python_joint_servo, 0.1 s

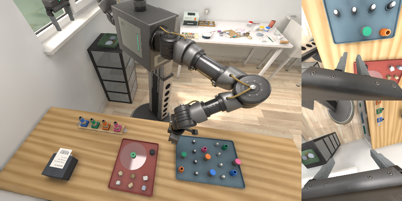R joints 158 25 -121 116 -74 54 -138, 390 -228 1351, 0 -9 -100, 79 61 -5, 110. L joints 85 95 -118 129 -63 -20 53, 230 510 905, 0 0 -100, 91 41 0, 28. Torso joints 825. Base. Camera 522 675 1646, -39 -50 -78, -78 63 -2
right.servo_j([2.765, 0.440, -2.118, 2.029, -1.288, 0.944, -2.417])
right.gripper.move(0.110)
left.servo_j([1.490, 1.656, -2.064, 2.252, -1.098, -0.344, 0.933])
left.gripper.move(0.028)
torso.move(0.825)
base.move(0.000, 0.000, 0.000)

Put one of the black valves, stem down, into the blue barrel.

right.servo_j([2.766, 0.440, -2.117, 2.029, -1.289, 0.944, -2.417])
left.servo_j([1.527, 1.840, -2.128, 2.244, -1.072, -0.352, 0.734])
